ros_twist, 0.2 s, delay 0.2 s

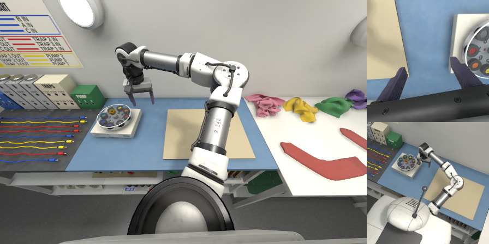R 722 179 194, 0 0 -100, -14 99 0, 80. Base. Head -2 50. Camera 247 -3 599, 64 -2 -76, -3 -100 0

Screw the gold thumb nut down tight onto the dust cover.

finished: true
